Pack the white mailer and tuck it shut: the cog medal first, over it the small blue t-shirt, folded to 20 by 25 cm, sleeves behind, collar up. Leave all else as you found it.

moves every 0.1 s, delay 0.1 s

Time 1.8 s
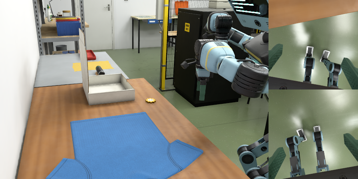C520 R613590595499600500514500599110e625550671 L572608527500600501514499599110e591566454

hold
B503502504
B512506514
B525513529
B536520542
B545525552
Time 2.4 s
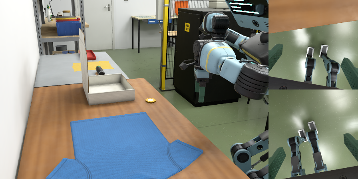C520 R604589589499600500508500600110e615550666 L567608518499600500509500600110e590566448

B551529559
B554531564
B553531563
B550529560
B544525553
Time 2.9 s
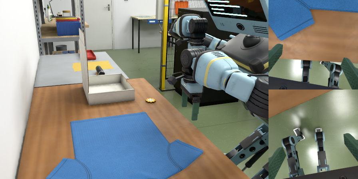C520 R568590554500600500486500599110e563550633 L547609477500600501486499599110e587566415

B536520543
B526514531
B514508517
hold
hold
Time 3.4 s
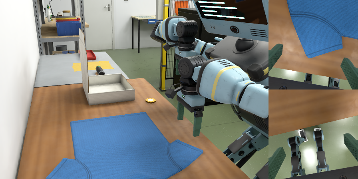C520 R553590532500600500474500597110e535550606 L542609453500600501474499597110e589566393

hold
hold
hold
hold
hold
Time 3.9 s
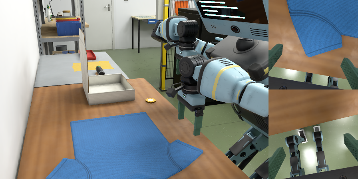C520 R554590533500600500474500597110e535550606 L543609454500600501474499597110e589566394

hold
B508500500
B523500500
B539500501
B550500501
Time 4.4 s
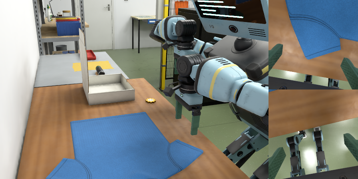C520 R549589531499600500474500597110e531550605 L538608452499600500474499597110e585566393

B555500501
B554500501
B548500501
B537500500
B522500500
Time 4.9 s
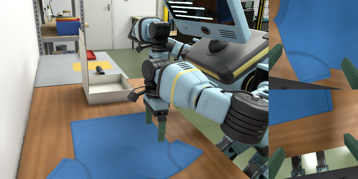C520 R520590524500600500474500597110e504550598 L510609445500600501474499597110e559566385

hold
hold
hold
hold
hold
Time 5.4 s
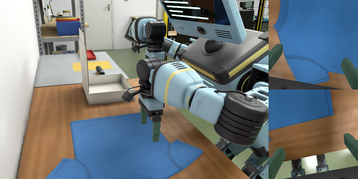C520 R518589523499600500474500596110e499550597 L508608444499600501474499597110e554566384

hold
hold
R500500508
R499501518500500499495
R499503529501500497500
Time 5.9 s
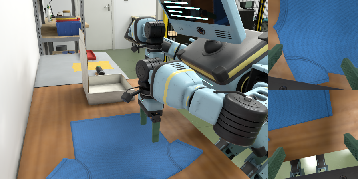C520 R518590525500600500474500597110e499550598 L507608444499600501474499597110e554566384

R499504536501500497491
R500507538501500497500e516513540
R500509538501500496487
R500511538501500496500
R500513537502500496497
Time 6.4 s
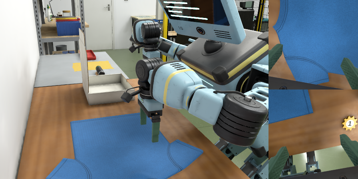C520 R518593544506600501474501597097e507557617 L507608444499600501474499597110e554566384

R500516536502500496500
R500519534501500496496
R501521533501500496500
R501523532502500496500
R501526530502500496500
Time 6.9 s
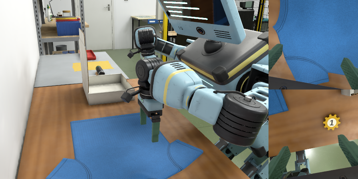C520 R518603563513599503474501597090e520568634 L507608444499600501474499597110e554566384

R502528526502500497496
R502532522501500497500
R502533517501500497500
R501528512501500497500
R501520508
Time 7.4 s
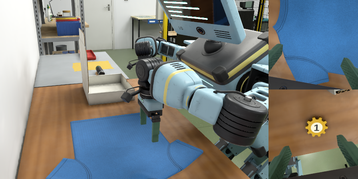C520 R519620575520598505474500597086e534576644 L507608444499600501474499597110e554566384

R501510504
R501503501
hold
hold
R499505500500500500497
R499510501500500500492
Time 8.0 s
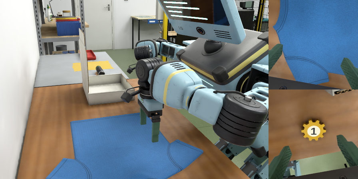C520 R519623577521598505474500597086e536577646 L507608444499600501474499597110e554566384

R499516502
R499520501500500500496
R500522501
R500521500
R500518500
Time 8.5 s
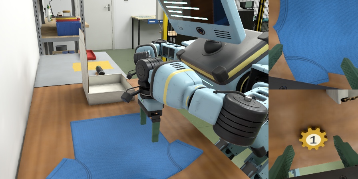C520 R519632577521598506474500597074e537579646 L507608444499600501474499597110e554566384

R500513500
R500506500
hold
hold
R500502500500500500495
hold
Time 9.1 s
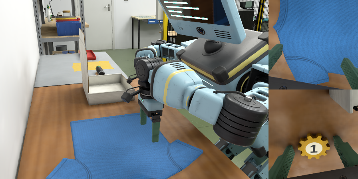C520 R519638577521598506474500597074e537580646 L507608444499600501474499597110e554566384

hold
R500502500500500500495
hold
R500502500500500500495
hold
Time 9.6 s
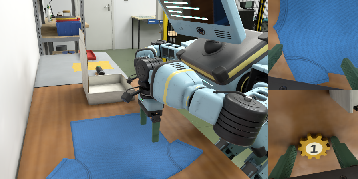C520 R519638577520598506474500597062e537580646 L507608444499600501474499597110e554566384

hold
R500502500500500499495
hold
R500502500500500500495
hold
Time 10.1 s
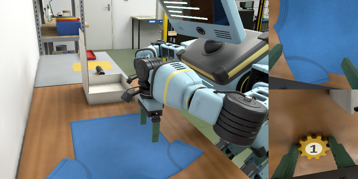C520 R519638577521598506474500597057e537580646 L507608444499600501474499597110e554566384

hold
hold
R500494501
R500485501
R498473501500500500505
R497465502
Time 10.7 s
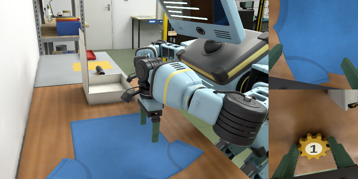C520 R519635578521598506474500597056e537579646 L507608444500600501474499597110e554566384

R494462505e500490501
R491463507e499491500
R485466510e498493499
R481470513e497496499
R476477516e498496499
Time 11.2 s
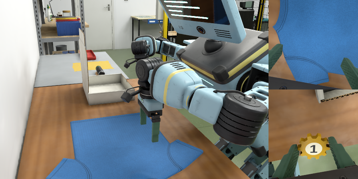C520 R515616581521598506474500597056e537575646 L507608444499600501474499597110e554566384

R472484519e498498499
R469490520e497498499
R468495520
R466497520
R466498520
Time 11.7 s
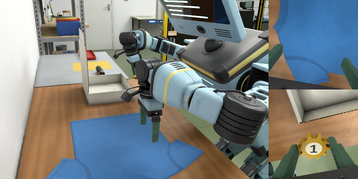C520 R500607591521598505474501597056e536574645 L507608444499600501474499597110e554565384

R466498519
R466499519
R465500517
R464501516
R464506514
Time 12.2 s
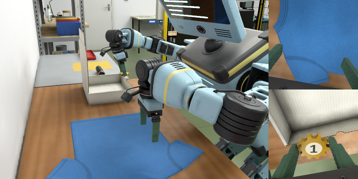C520 R481606601522597505474501597056e530574642 L507608444499600501474499597110e554566384

R465511513
R466517511
R469520509
R475518506
R482514504
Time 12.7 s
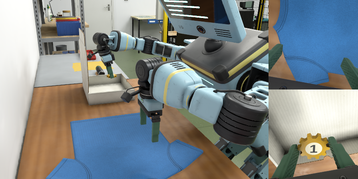C520 R463612608522597505474501597056e521574636 L507608444499600500474499597110e554566384

R491508502
R497503501
hold
hold
R500505499
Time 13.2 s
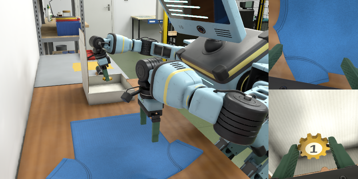C520 R459616609521598505474500597056e518575633 L507608444499600501474499597110e554566384

R500511500
R500517500
R500521500
R501524500
R500524500
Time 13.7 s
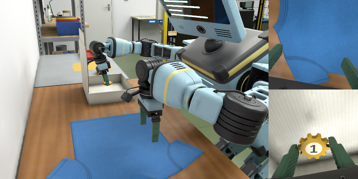C520 R459624609521598505474500597056e519577634 L507608444499600501474499597110e554566384

R500523500
R500523500
R500518500
R500513500
R501507500
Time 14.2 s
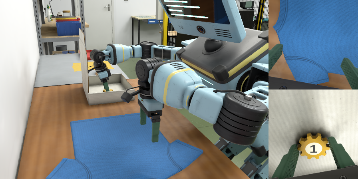C520 R458635609521598505474500597056e519581634 L507608444499600501474499597110e554566384

hold
R500500500
hold
R500500500500500500516
hold
hold
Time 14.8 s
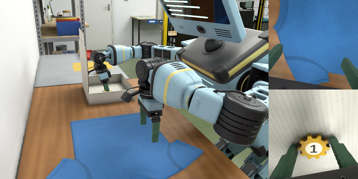C520 R459637609521598505474500597068e519581634 L507608444499600501474499597110e554566384

hold
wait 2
R501491501500500501500 L498500500
R502480501500500502495 L494500499499500501493
R503468500499500503500 L489500497499500502500
R504461498498500504495 L484500496499500503492
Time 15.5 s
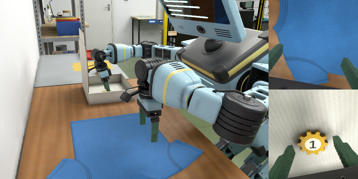C520 R459633609520598505474500597067e520580635 L506608444499600500474500597103e554566384

R505458493498500505500 L477500495499500504500
R505459486499500506496 L471500494498500505492
R507467477499500505500e501489501 L469500493498500505500
R509474468498500504497 L469500493498500505493
R510481462498500504500 L470500493499500506500
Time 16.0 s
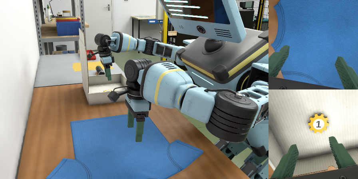C520 R462612603510599503474500597058e523575637 L493608441492600498474500597087e550566388

R511488459499500504497 L471500493499500506495
R511495457499500503500 L473500494499500505500
R510499456499500503500 L476501495499500504496
R509502456499500502500 L479502496498501504500
R508503456499500502495e483497483 L482502496499500504497
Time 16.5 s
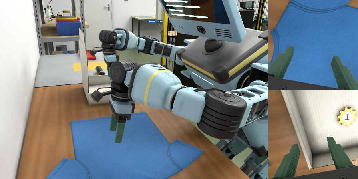C520 R467606581503600501474499597052e518573633 L478609438484599496474500596071e546567392

R506503455499500502500e482496481 L483503497499500504500
R505503455499500502500 L484504497499500503497
R503505455499500502500 L485505497499500503500
R502506456499500502500 L484505496499500504496
R500506455499500502500 L482506496499500504500
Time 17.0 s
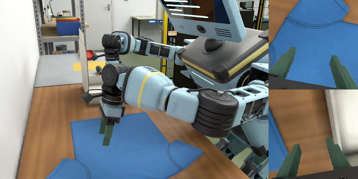C520 R470608557499600500474499597047e508573622 L469610436478597494474500597065e543567395

R497507456499500503497 L479507496499500504496
R490509458 L475508495499500505500
R483512461499500502500e484500467 L472510495499500504496
R477513465 L473510494499500503500
R472513469499500502500 L475510495499500503500
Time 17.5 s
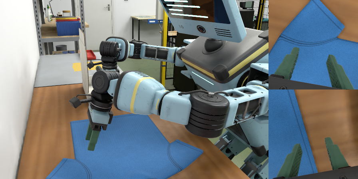C520 R466613534495600499475500597044e497574605 L457615434471595492474500597053e539570399

R469514472 L477510496499500503500
R466514474 L478511496499500503495
R463514477 L480511496
R462515480500499502500 L481510496499500502500
R461515482 L481510497499500502500
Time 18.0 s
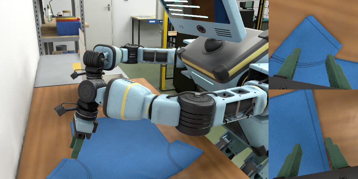C520 R449620519494600499475500597044e491576586 L445621431467594491474500597048e534573407

R461514485499500502500 L482510497500500502497
R467512489 L485509497500500502500
R476508493 L489506498
R487504497
R495501500 L499500500
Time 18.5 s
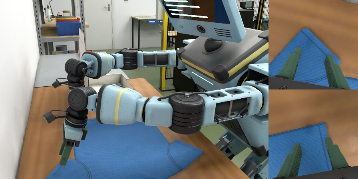C520 R432627512493600498474500597044e490578568 L436626430465593490474500597045e530576414

hold
hold
R498502499 L497502498
R497505498 L493505496
R497510496 L491510495
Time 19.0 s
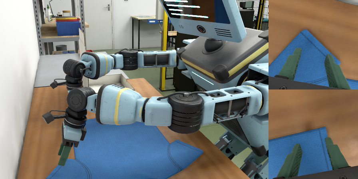C520 R430627511492600498474500597044e490578566 L435626429464593490474500597045e529576415

R497514496 L490513494
R498517497 L492516495
R498517499 L495517497
R499514500 L497515499
R500510500 L499511500
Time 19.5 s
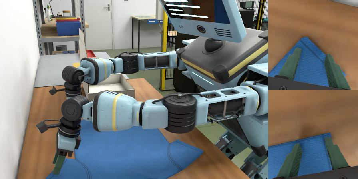C520 R429635510492600498474500597044e490581563 L431634427465593491474500597045e527580421

R500506499 L500506500
L500502500
hold
hold
R501502500
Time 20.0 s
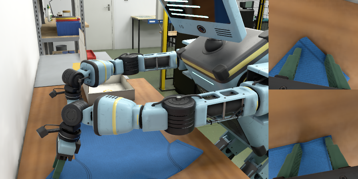C520 R429637510492600498474500597044e491582563 L431637427465593490474500596045e527582422

hold
hold
hold
R500502499500500500494 L500500500500500501494
R501502497500500500490 L500500500500500501490
R501502496500500500490 L500501499500500500490
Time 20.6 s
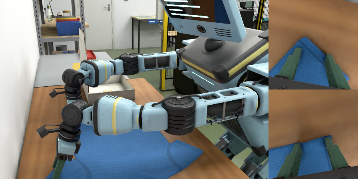C520 R429637510492600498474500597044e490582563 L431636427464593490474500597044e527582422

R501502497500500500490 L499501499500500499490
R501502497
R501502497500500499495 L500500501500500500494
R501502496
R501502497500500500493 L500500499500500500494
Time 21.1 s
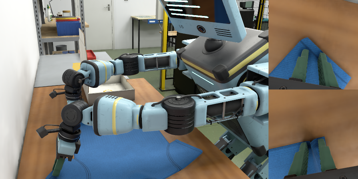C520 R429637508492600498474500597020e491582561 L431637427464593490474500597019e527582422

R501502497
R501502497500500500495 L499500501500500500495
R501502496
R501502497500500500495 L500501500500500500495
R501502497
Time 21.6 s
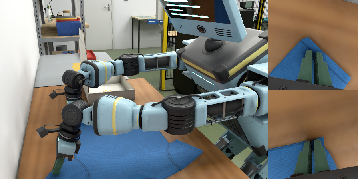C520 R429637507492600498474500597006e491582560 L431637427464593490474500596006e527582422

R501502497
hold
hold
hold
L500498500500500500510
L500495500500500499526
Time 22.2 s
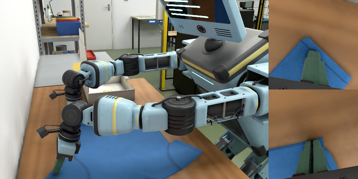C520 R430637506492600498474500597003e491582559 L431637427464593490474500596000e527582422

L501494501500500498500
L502495502501501498535
L502497501501500498500
L502499500501500497515
L502503502
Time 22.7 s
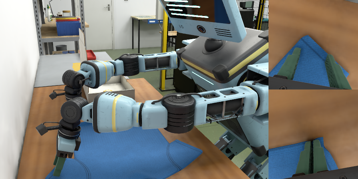C520 R430637506492600498474500597003e491582559 L432634428467594491474500597048e526580423

L502507501500500498500
L501509500
L500507500
L500504500
hold
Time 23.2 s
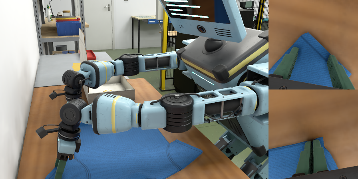C520 R430637506492600498474500597003e491582559 L433637428470595492474500597055e526581425

hold
L500501500500500500494
hold
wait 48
L500502500500500500493
hold
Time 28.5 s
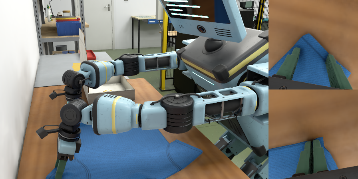C520 R430637506492600498474500597003e491582559 L433637428470595492474500597049e526582424

hold
hold
L500502499500500500494
hold
hold
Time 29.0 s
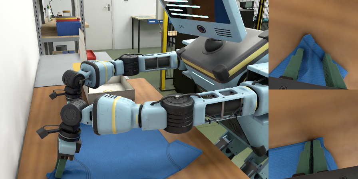C520 R430637506492600498474500597003e491582559 L433637428469595492474500597036e526582424

hold
L500502499500500500494
hold
hold
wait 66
L499502500500500499492
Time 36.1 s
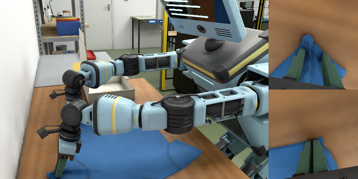C520 R430637506492600498474500597003e491582559 L433637428469595492474500597030e526582424

hold
hold
L500502499
L500502499500500500492
hold
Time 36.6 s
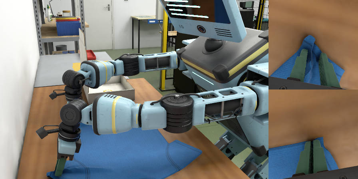C520 R430637506492600498474500597003e491582559 L433637428470595492474500597023e526582425

hold
hold
L500502499500500500494
hold
L499502500500500500497
hold
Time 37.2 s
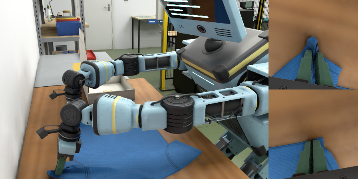C520 R430637506492600498474500597003e491582559 L433637428469595492475500597008e526582424

L500502500500499500504
L500502500500499500495
hold
hold
hold
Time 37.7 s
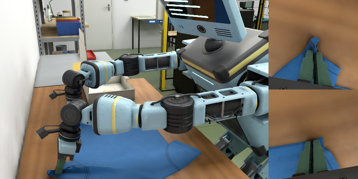C520 R430637506492600498474500597003e491582559 L433637428469595492474500596004e526582424

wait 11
R500499499 L500497499
R501496499499500502500 L501490499499500501500
R501491500499500504500 L502482500499500503500
R502487501499500504500 L504476501499500503500
R503486501498500505500 L506474501499500503500
